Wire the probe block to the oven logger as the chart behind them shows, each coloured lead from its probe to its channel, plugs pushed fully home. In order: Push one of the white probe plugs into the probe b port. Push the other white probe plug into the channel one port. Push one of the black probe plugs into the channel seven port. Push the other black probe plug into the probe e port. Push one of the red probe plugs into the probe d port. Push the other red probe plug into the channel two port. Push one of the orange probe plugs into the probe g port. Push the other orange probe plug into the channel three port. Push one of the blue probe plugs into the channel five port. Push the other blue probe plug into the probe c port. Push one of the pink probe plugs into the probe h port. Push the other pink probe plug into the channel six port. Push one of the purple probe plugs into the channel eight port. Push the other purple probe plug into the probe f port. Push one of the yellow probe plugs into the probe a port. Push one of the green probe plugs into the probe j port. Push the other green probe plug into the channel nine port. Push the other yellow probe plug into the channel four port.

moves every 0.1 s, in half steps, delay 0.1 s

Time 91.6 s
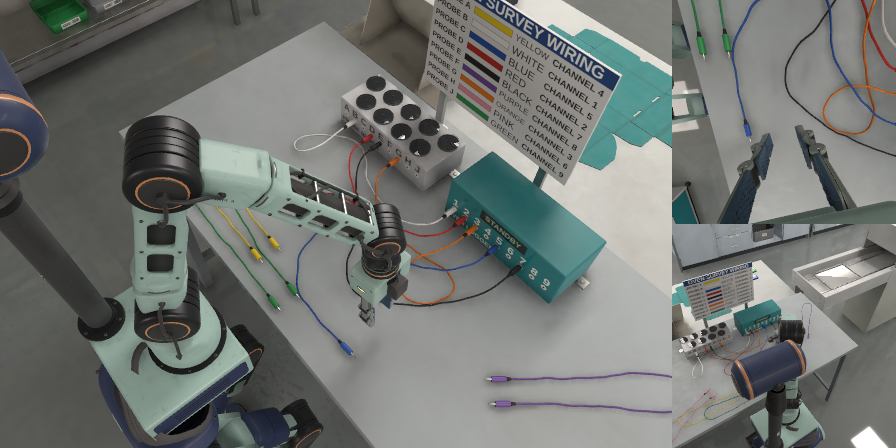C556 R510762371502600501579498562043e439637361

R444522466499542502500
R471526482499524502500
R490516494
hold
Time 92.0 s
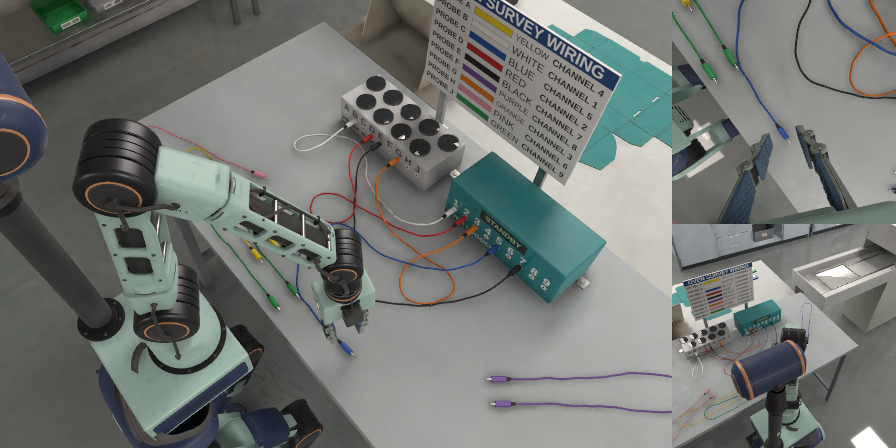C556 R499766364501600501593498536043e435636360

hold
hold
hold
R501512496500478502490
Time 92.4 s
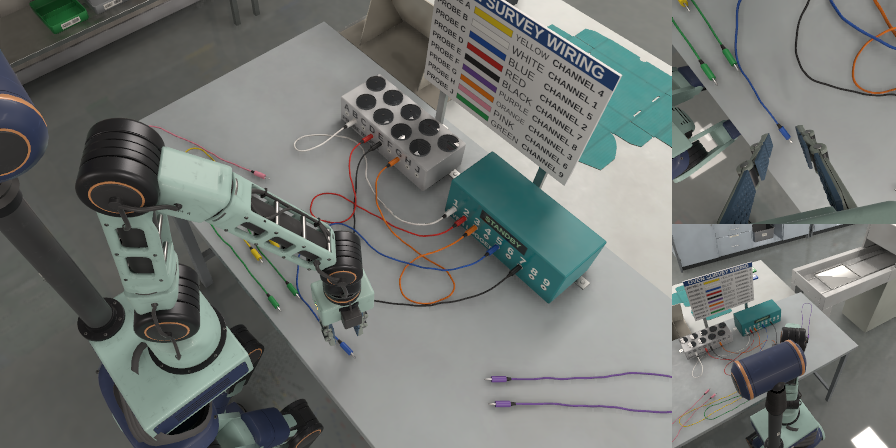C556 R499767364501600500593499537043e435636360

R500526492499458504480
R502538491499452502500
R502542491500456500485
R501538494500472500500
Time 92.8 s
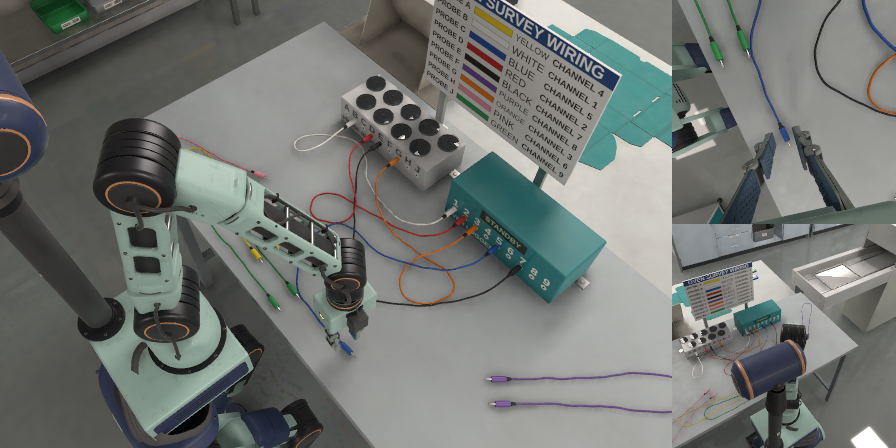C556 R500773363499600500578501562022e443638361

R500530498
R498522500
R500514500500500498478
R500506500
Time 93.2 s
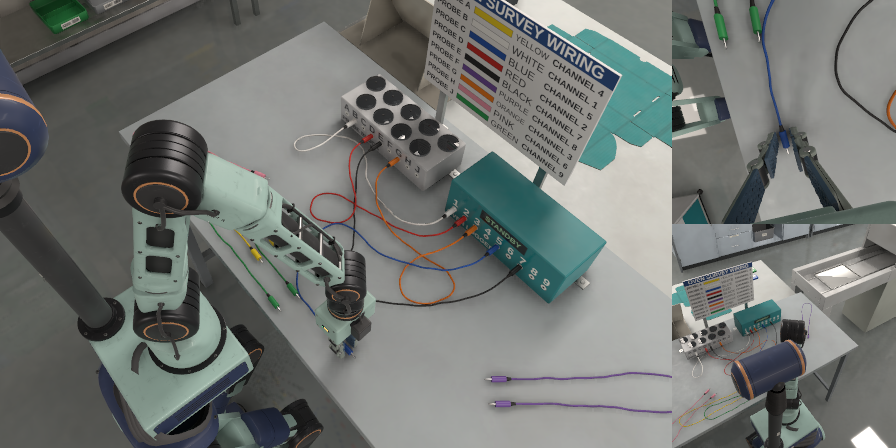C556 R500779362499600500573501568021e448639362

hold
hold
hold
hold
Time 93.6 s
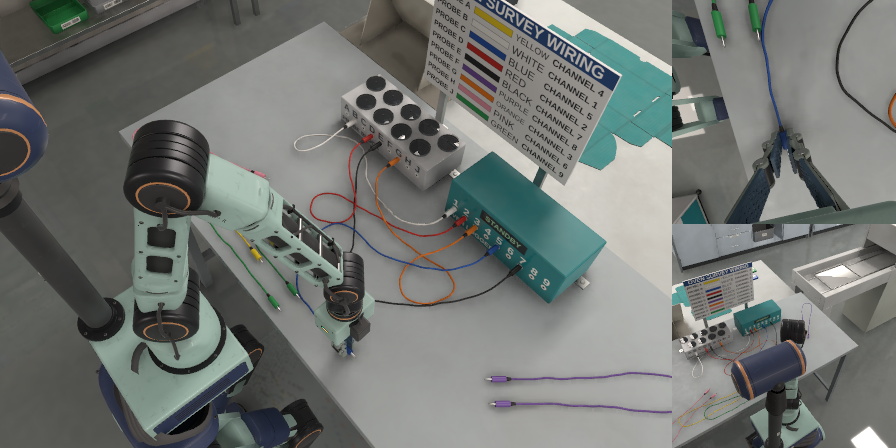C556 R500779362500600500573500568010e448639362

R500476500
R501450504500498500500
R498438527502492500500
R499444556500482502500
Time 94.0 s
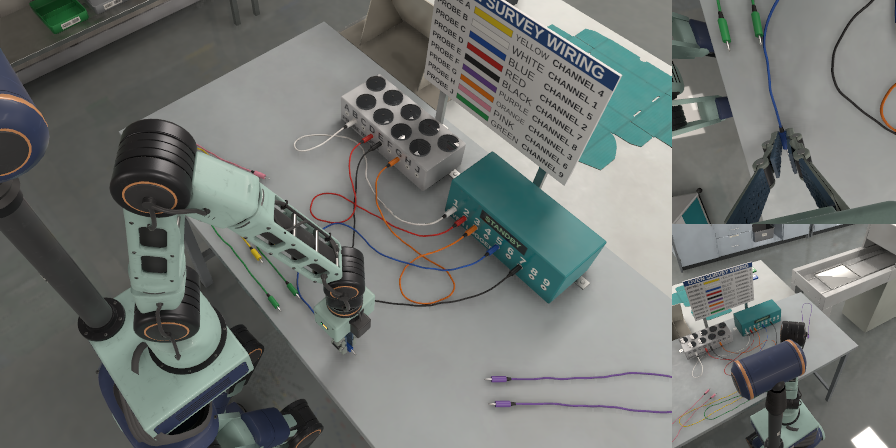C556 R500772363500600500572500569010e439637361

R498464583500472502500
R498488599500468500500
R497500606502466500500
R498500610502462501500
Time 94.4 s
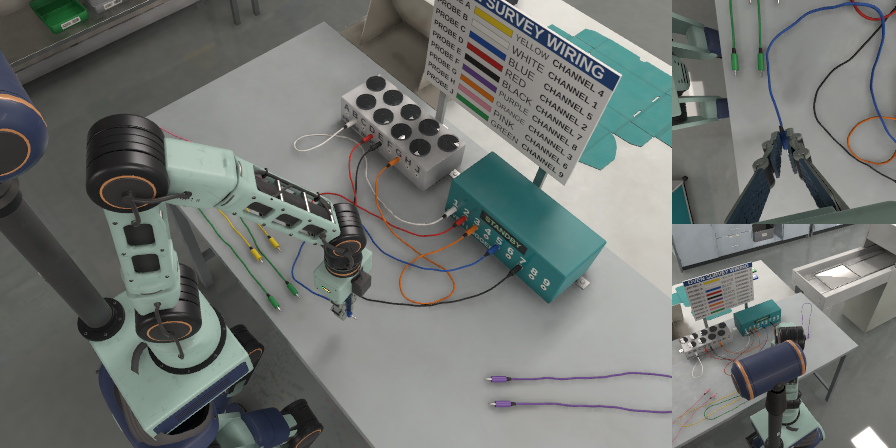C556 R499766382500600499556501583010e437637364

R498500610502462501500
R498500608502464500500
R496500608502464500500
R496498610502464500500e538512528
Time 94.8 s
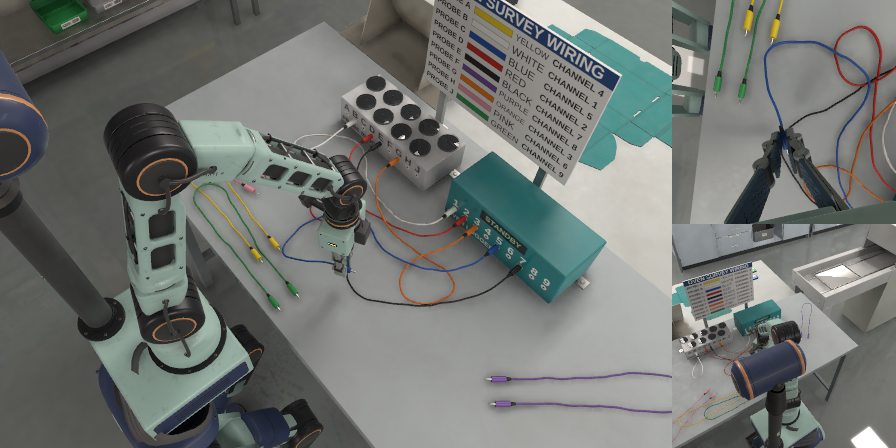C556 R498766406500600499530501595010e444638370

R498498608502464500500
R499500605502464501500
R498500608502464501500
R496500608502464500500
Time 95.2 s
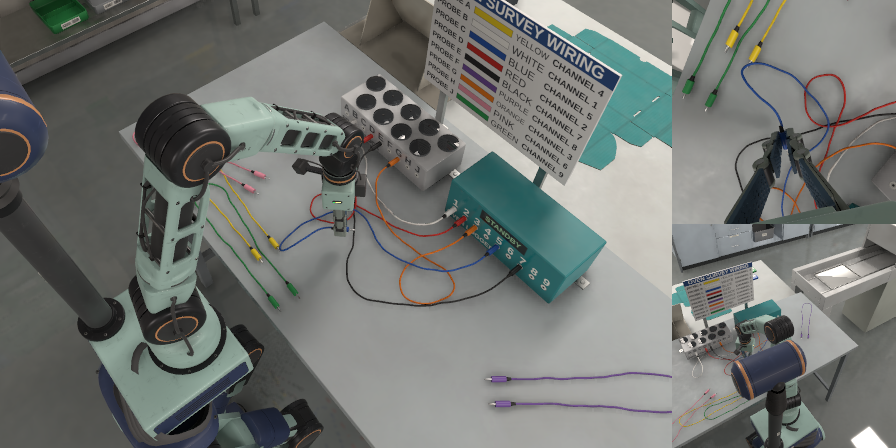C556 R497765430499600499502501600010e454642379

R496500608502464500500
R498500608502464500500
R498500608502464500500
R498498608502464500500
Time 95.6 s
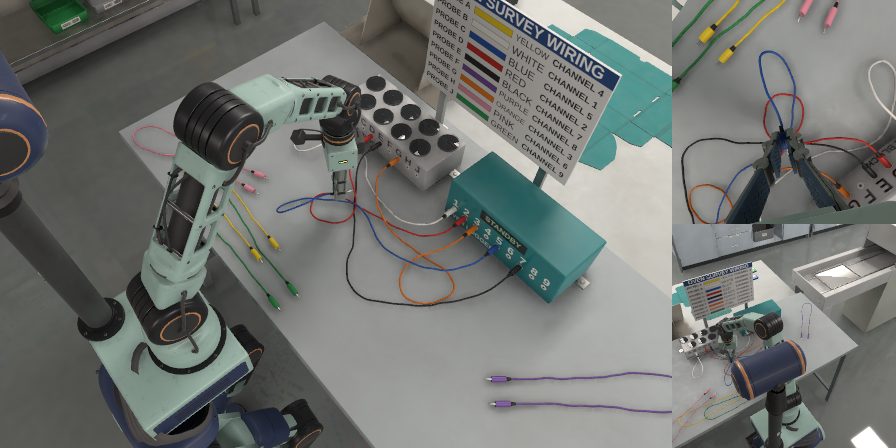C556 R496765454499600499475500597010e462650391

R497498606502464500500
R497500606502466500500
R499502605501466498500
R501504603502466500500
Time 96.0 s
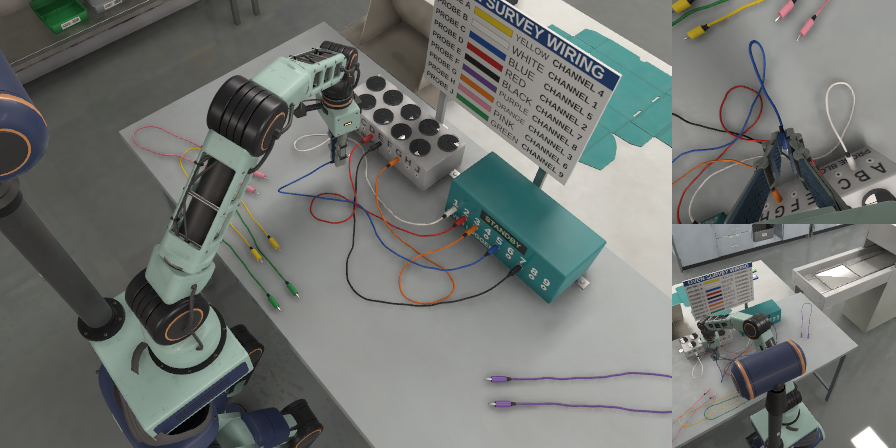C556 R496765478499600499450500586010e468661405

R510518582502476500500
R522530554504488499500
R527524536
R526510522
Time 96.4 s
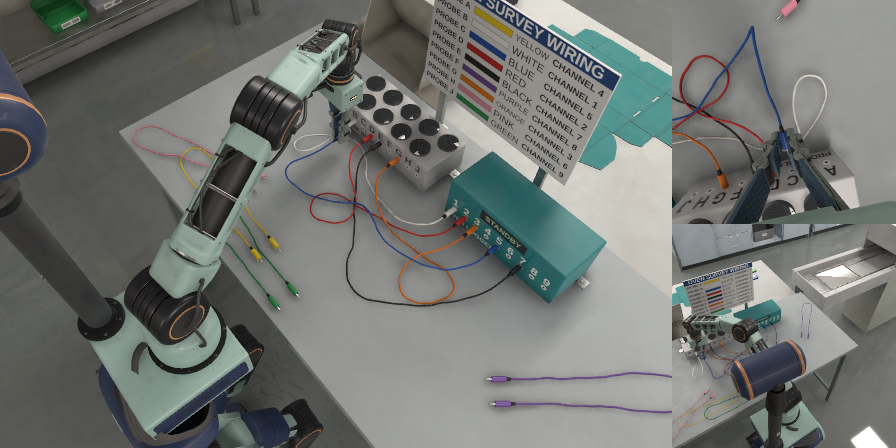C556 R498769494499600500437500577010e472672416

R515502511
R505500503500500498500
hold
hold
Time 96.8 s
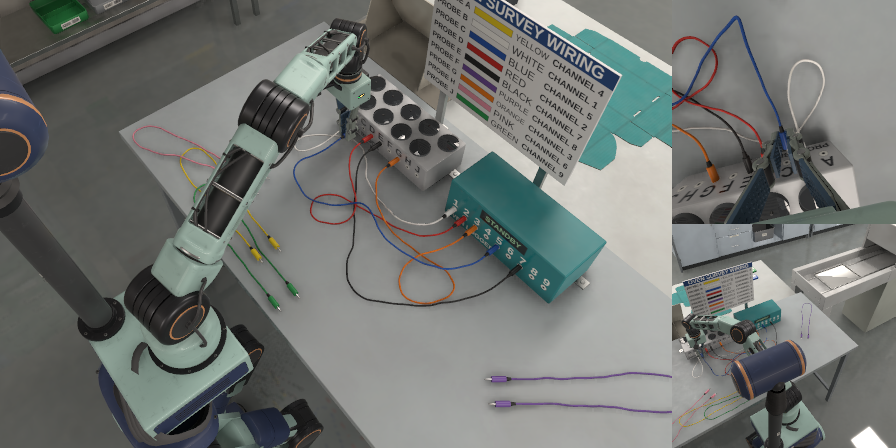C556 R501770496500600500437500577010e472674417

R506502501
R512504499
R514506499
R513504501
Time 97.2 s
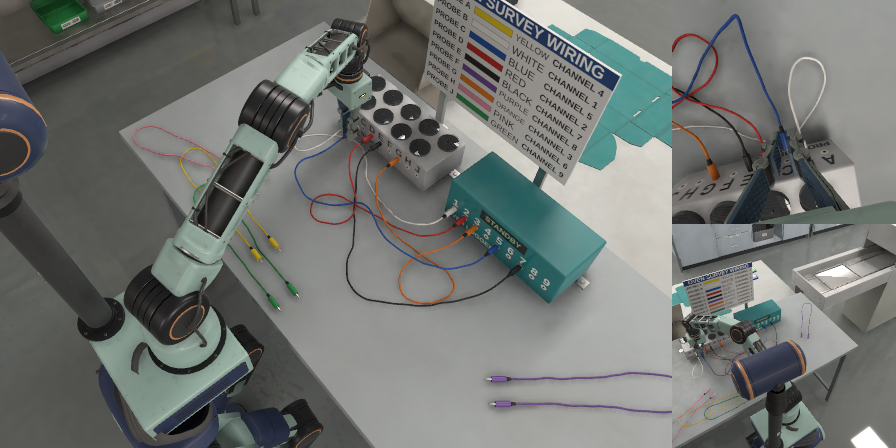C556 R503770496500600500437500577010e473675417

R511502503
R509502504
R507502504
R510500508
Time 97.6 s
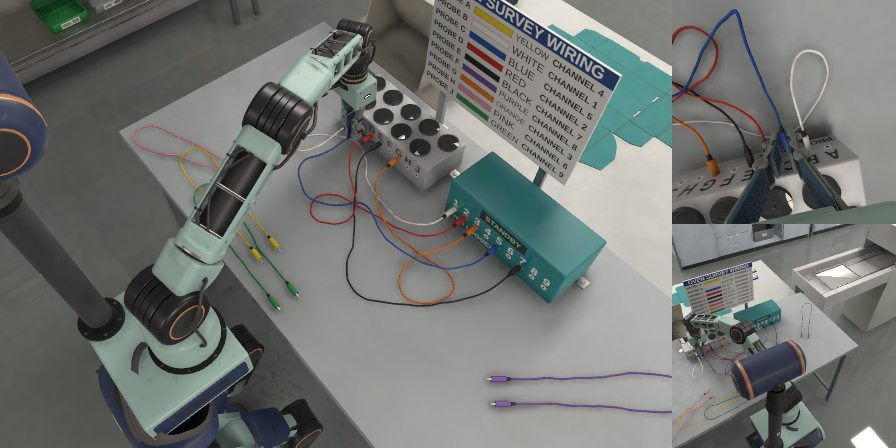C556 R505771497500600500437500578010e474677418

R513500509
R515500511
R517500512
R518500514
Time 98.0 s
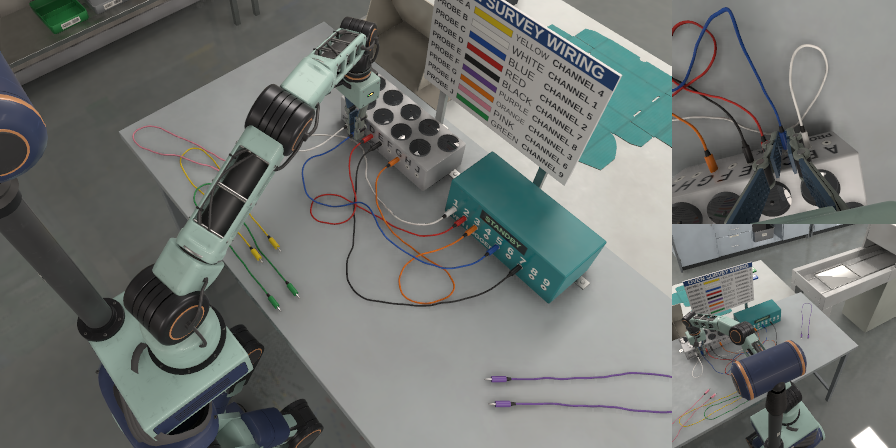C556 R507771498499600499437500577010e475681420

R523500517
R523502519
R513500509
R505500503
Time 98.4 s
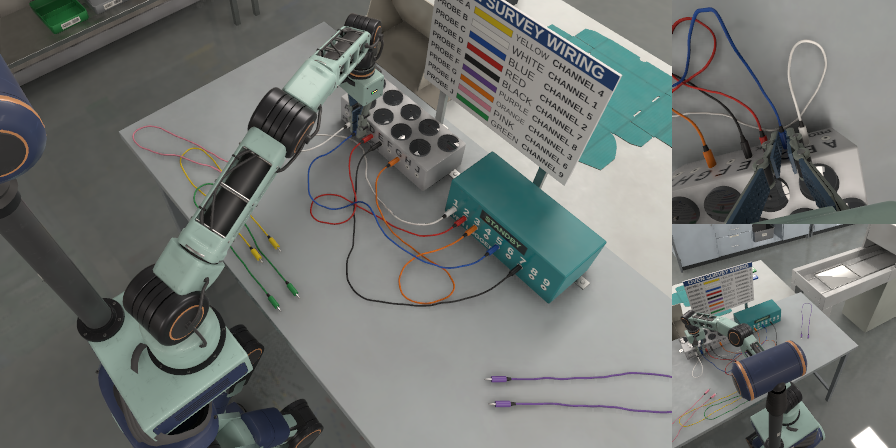C556 R508771499498600498437500577010e475683422

R502500501
R502500501
hold
hold
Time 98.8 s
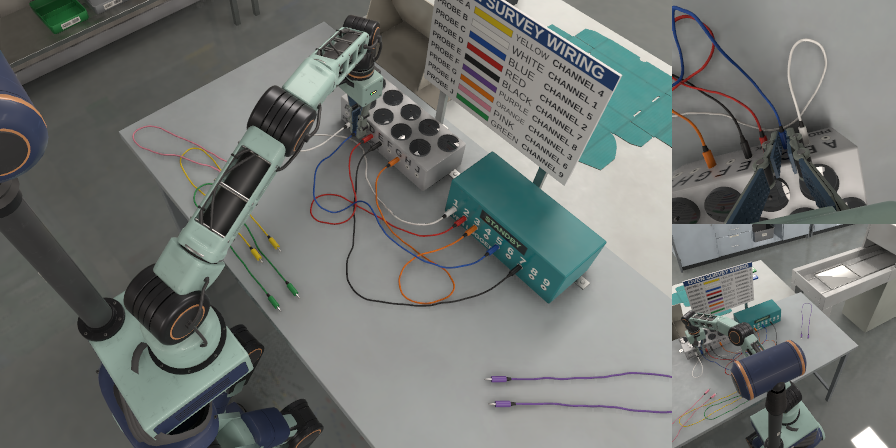C556 R508771499499600500437500578010e475681421

hold
hold
hold
hold
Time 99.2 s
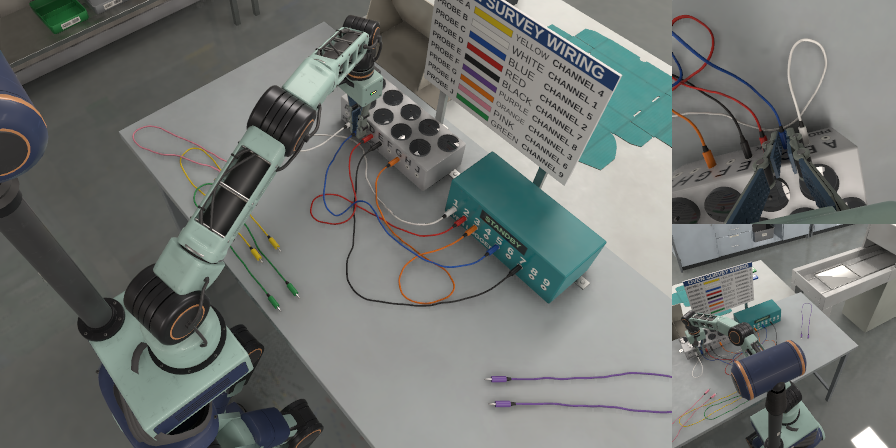C556 R508771499499600500437500578010e475681421

hold
hold
hold
hold
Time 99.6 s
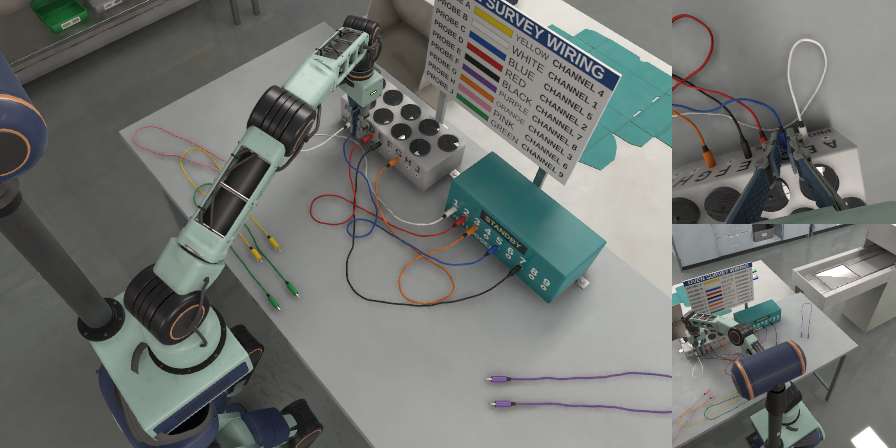C556 R508771499499600500437500578010e475681421

R502500501502498500510
R502500501502498500509
hold
hold
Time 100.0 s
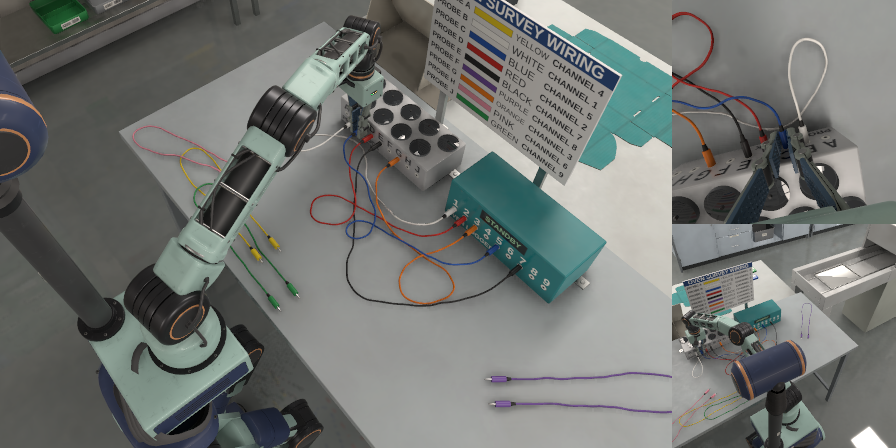C556 R508771499499600500436499577019e475681420

hold
R495486495
R485464487500502498503e493470481
R460452473500506498500
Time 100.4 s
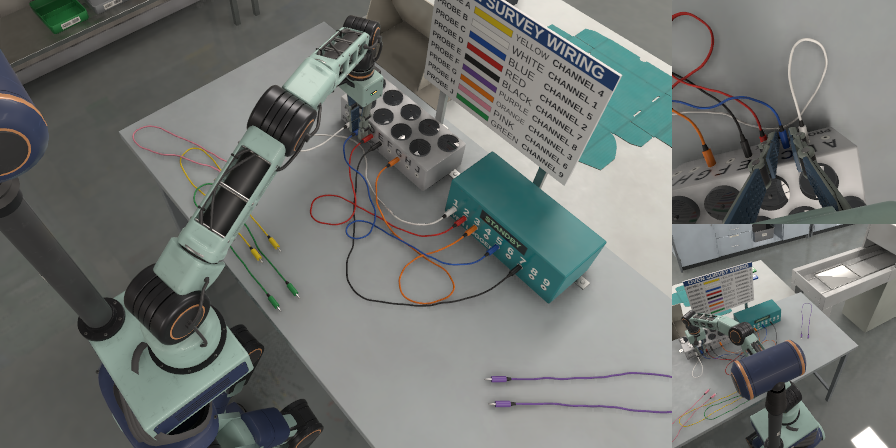C556 R507769499500600500436500577019e474678418

R433458455500512500506
R413474449500530500500
R400490454500550500506
R396500462500560502500
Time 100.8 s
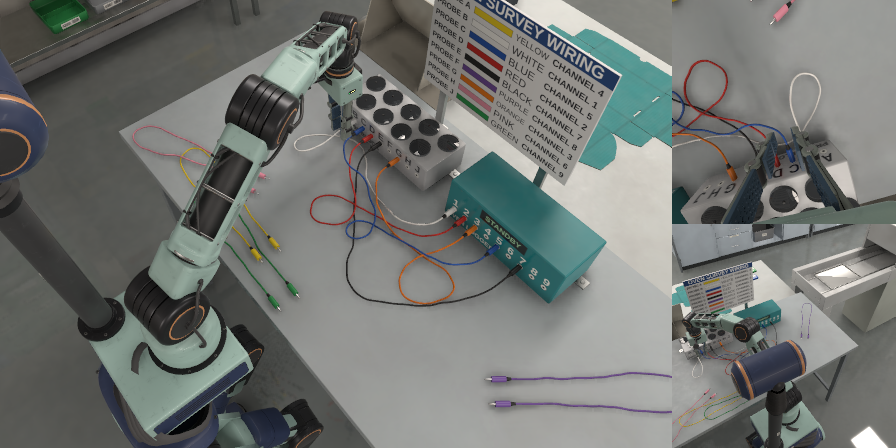C556 R492761489501600501451500587029e464661408

R396502464499564502505
R396502462499566502500
R394502462500566502505
R398502463500564502500
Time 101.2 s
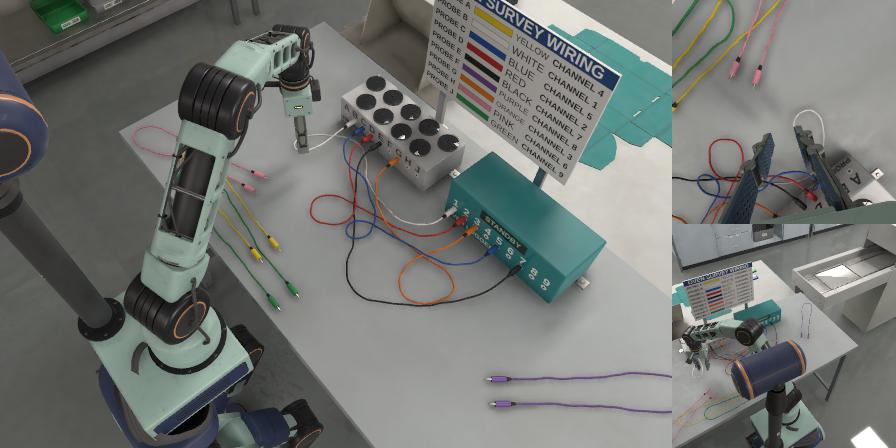C556 R468762480501600501498499600039e449650403

R401502465499564502500
R419512473499552502500
R448526482499532502500
R477524491499516502500
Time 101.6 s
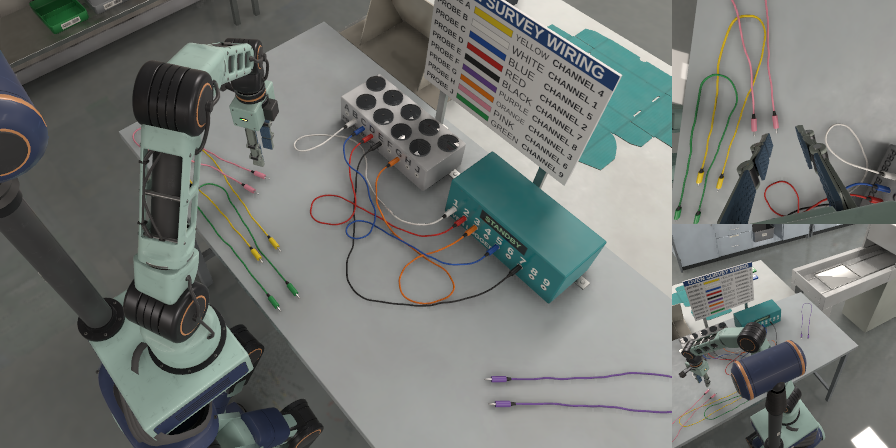C556 R449764473501600501539499592043e440647400

R491512498
R498502500500500500500
R500500500
R502500500500500500483
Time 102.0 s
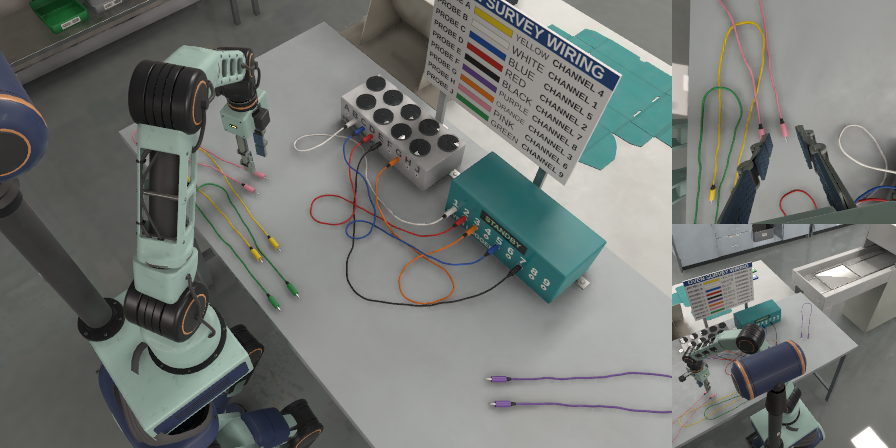C556 R447766473501600500543499590043e440647400

R500516500500504500500e510504506
R496540501500508500481
R496554501498506500500
R498552499500504500500
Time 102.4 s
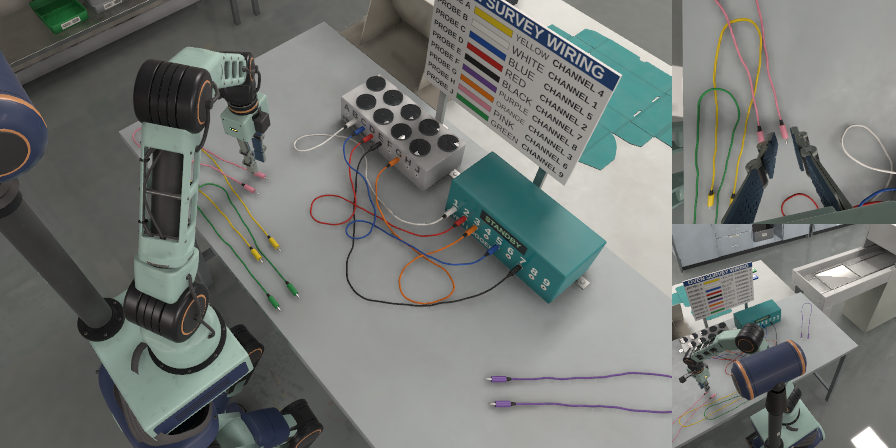C556 R447772473500600500546500589022e442649404

R500538498
R500520500
R500510500
R500504500500500500478
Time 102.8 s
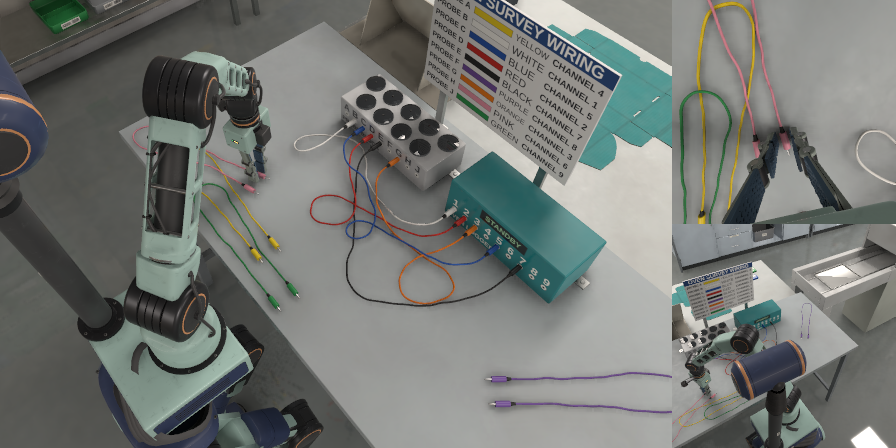C556 R447779473501600500548500588022e442651407

hold
hold
hold
hold
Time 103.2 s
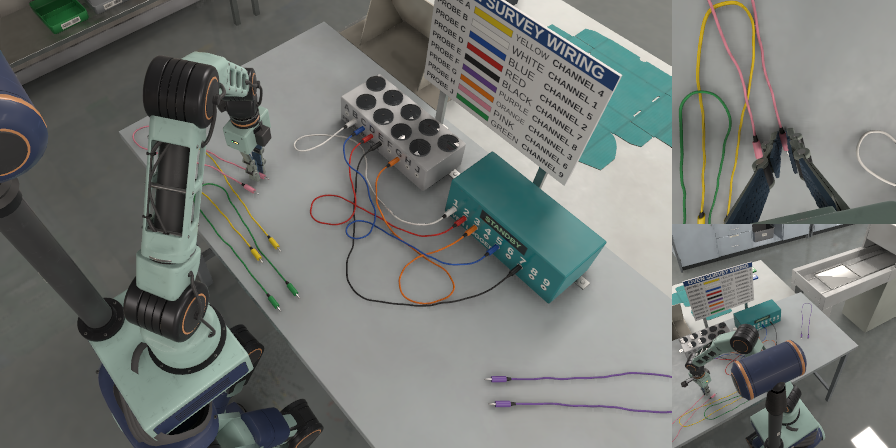C556 R447779473500600500548500588010e442651407

hold
hold
R500474500
R506448501500498502500
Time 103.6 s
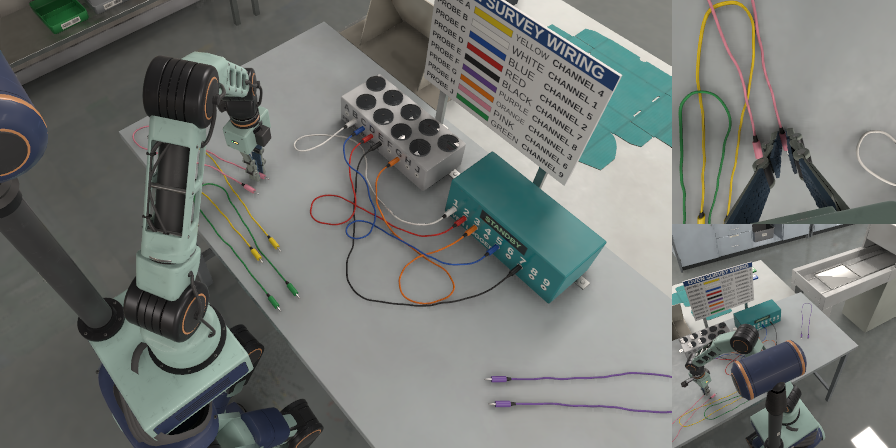C556 R447779473500600500548500588010e442650406

R533436494500484502500
R565444488498470500500
R589466484498460500500
R604490481500452500500
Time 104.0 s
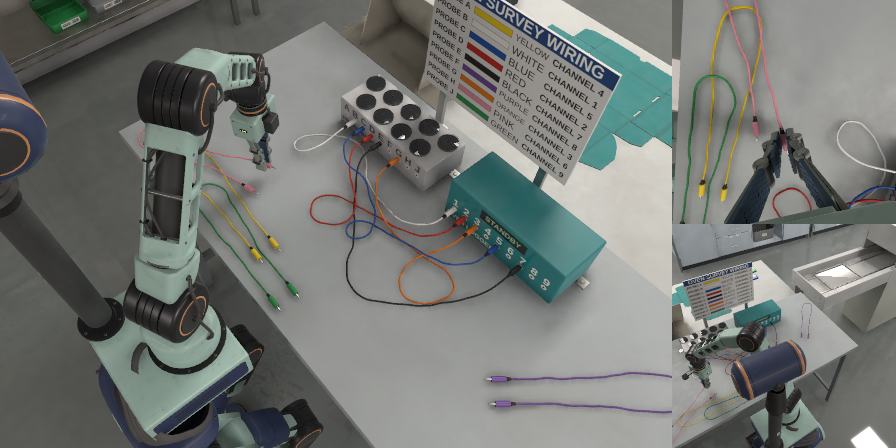C556 R456766471500600500533500594010e446647399

R611500481500450500500
R613500481500448498500
R613500481500448498500
R612500479500448498500
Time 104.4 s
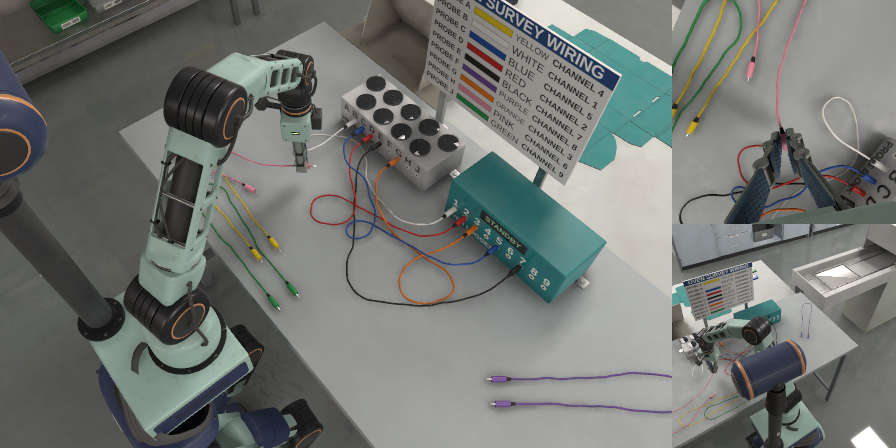C556 R481766467499600500495500600010e457650396

R613498481500448498500
R612498479500448498500
R611500481500448500500e565530486
R607504484500452500500e563536489
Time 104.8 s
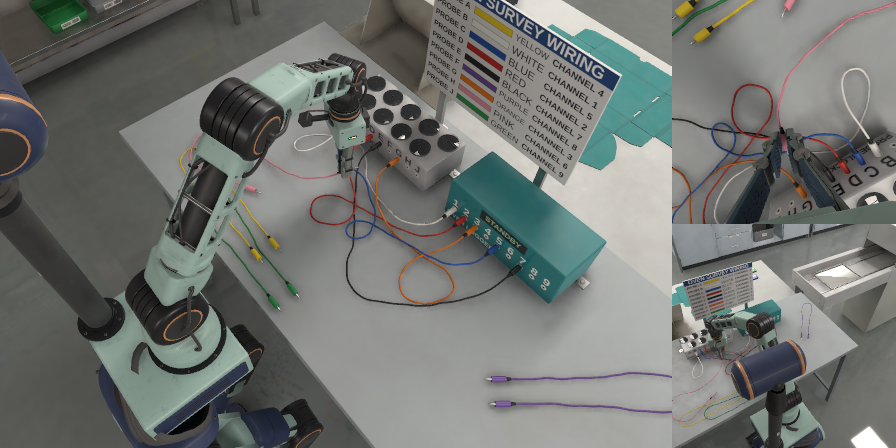C556 R506765463499600500457500590010e470656394

R590518496501464498500e554540501
R564528511501478498500
R546522520
R532512521500498498500
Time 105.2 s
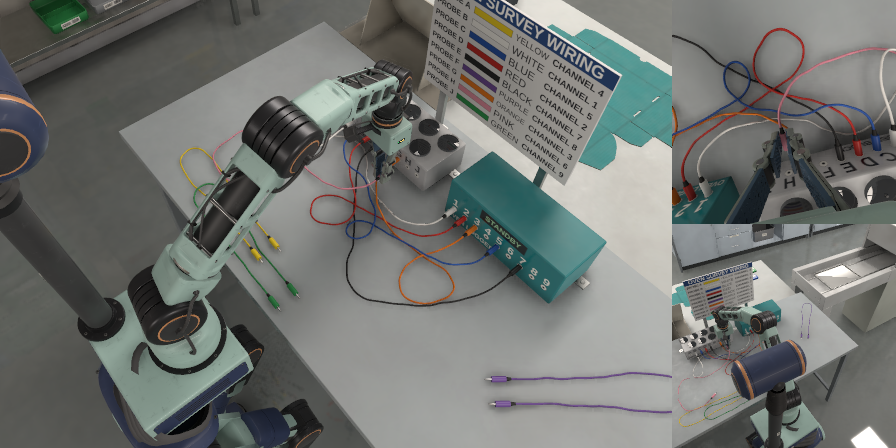C556 R524769463499600500437499577010e481665396

R514504513
R503500505
hold
hold
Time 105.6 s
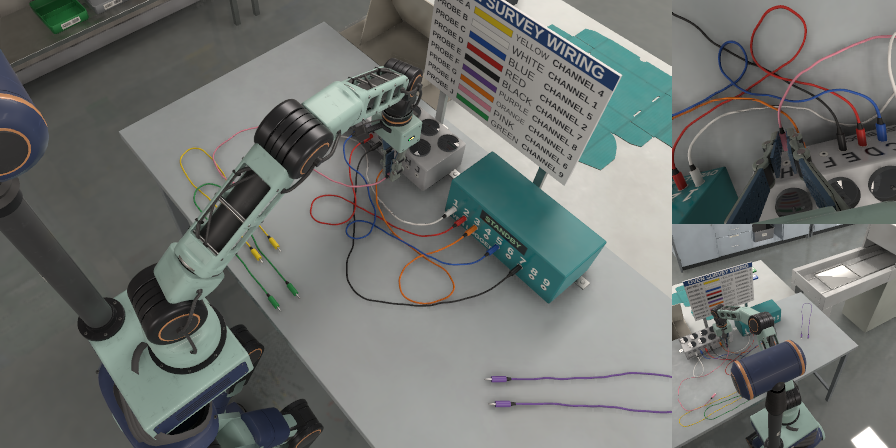C556 R527770465500600500437500577010e481667398

R506502499
R510502498
R512504499
R510502500
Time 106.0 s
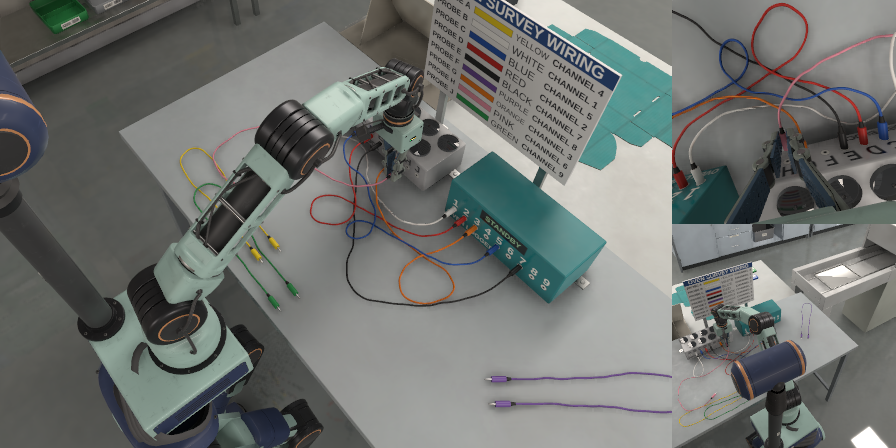C556 R528770465500600500437500577010e482668398

R509502502
R507500502
R507500504
R510500508
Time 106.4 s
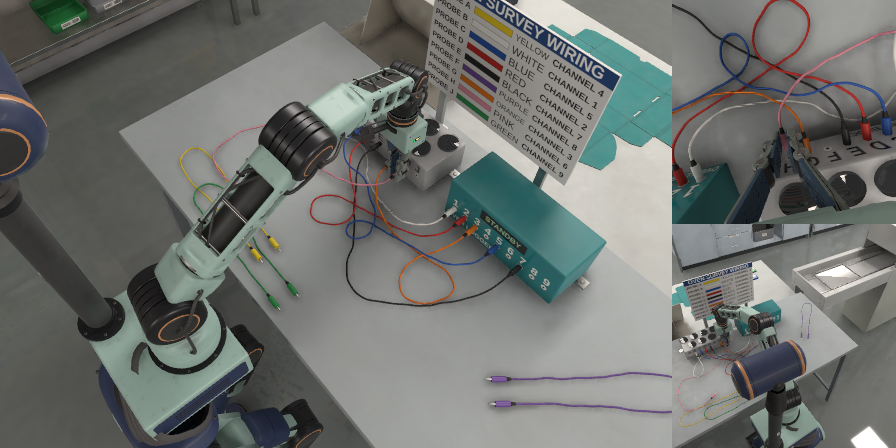C556 R530771466500600500437500577010e483669399

R511500510
R513502511
R518502514
R518502516
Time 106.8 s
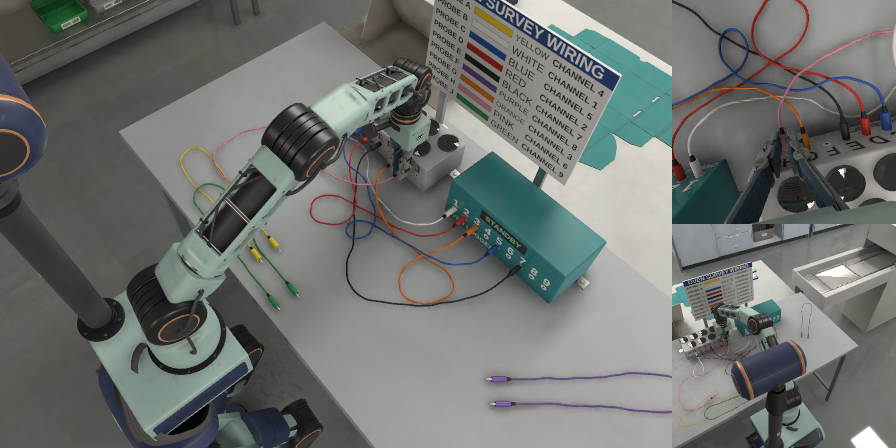C556 R532771467499600499437500577010e485672400

R521502518
R521502518
R511502510
R503502503
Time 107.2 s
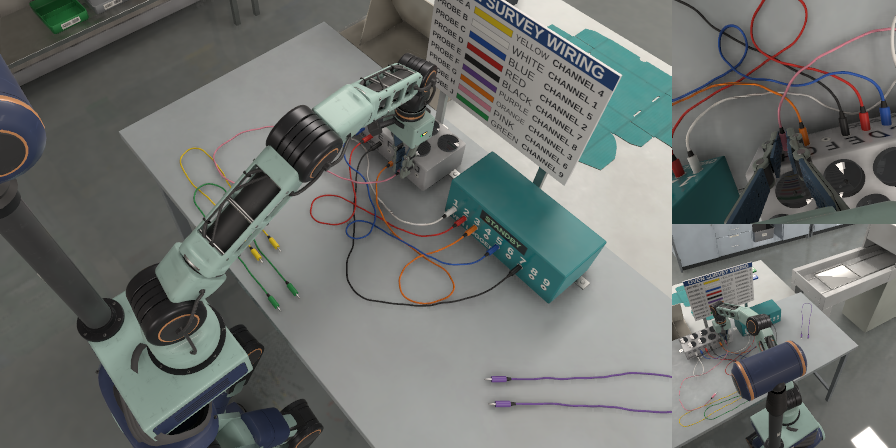C556 R533771468498600498437500577010e485674402

R500502502
hold
R502500501
hold
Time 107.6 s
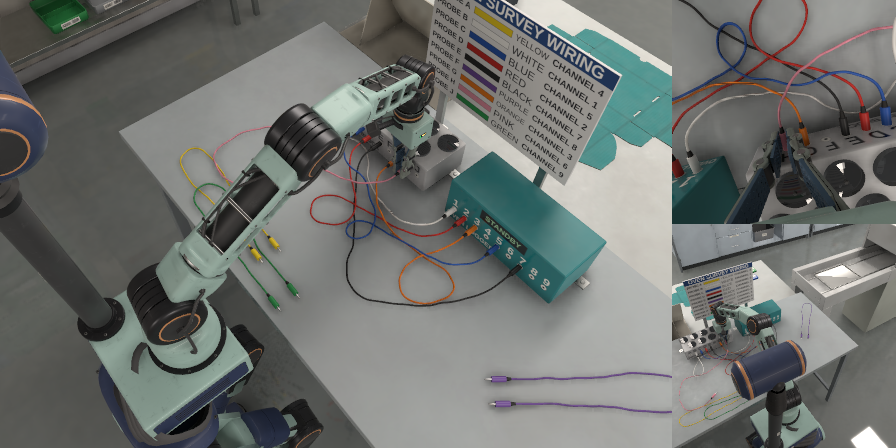C556 R533771468499600500437500577010e485672401

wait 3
R502500501502500500510
R502500501502500500509
hold
hold
